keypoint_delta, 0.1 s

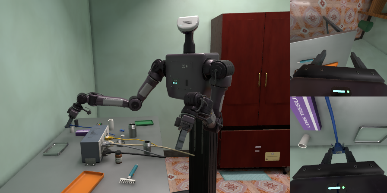R -541 456 1431, -51 86 -5, 10 0 -99, 40. L 125 371 828, -37 83 -42, -4 -47 -88, 81. Base. Camera 566, -1 19 98, 100 3 0

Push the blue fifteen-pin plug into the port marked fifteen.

R512446491499499495492499514 L500500500500500500500500500 B500500500
